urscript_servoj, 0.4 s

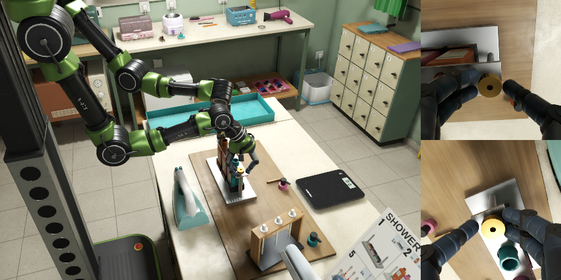R joints 3 8 95 -10 -64 -165, 584 -266 167, 0 0 -100, -95 30 0, 27, tips 0 -23 146, 12 21 147, -12 22 147. L joints -33 33 59 -38 -106 -73, 582 -24 168, 0 -1 -100, 17 99 -1, 27, tips 0 22 145, 12 -22 147, -12 -22 147. Torso joints 833. Base. Camera 236 -1160 1006, 21 78 -59, 96 -28 -3
servoj([0.0525, 0.1433, 1.6626, -0.1792, -1.1233, -2.8719]) # right
rq_move(200) # right
set_thumb([0.000, -0.023, 0.146]) # right
set_index([0.012, 0.021, 0.147]) # right
set_middle([-0.012, 0.022, 0.147]) # right
servoj([-0.5702, 0.5707, 1.0332, -0.6585, -1.8459, -1.2699]) # left
rq_move(200) # left
set_thumb([0.000, 0.022, 0.145]) # left
set_index([0.012, -0.022, 0.147]) # left
set_middle([-0.012, -0.022, 0.147]) # left
set_torso([0.833])
set_base([0.000, 0.000, 0.0000])

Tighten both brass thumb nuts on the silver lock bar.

servoj([0.0521, 0.1446, 1.6612, -0.1785, -1.1249, -2.8715]) # right
rq_move(215) # right
set_thumb([0.000, -0.018, 0.146]) # right
set_index([0.012, 0.015, 0.147]) # right
set_middle([-0.012, 0.016, 0.147]) # right
servoj([-0.5698, 0.5726, 1.0293, -0.6566, -1.8455, -1.2722]) # left
rq_move(213) # left
set_thumb([0.000, 0.017, 0.145]) # left
set_index([0.012, -0.017, 0.147]) # left
set_middle([-0.012, -0.016, 0.147]) # left
set_base([0.000, 0.000, 0.0002])
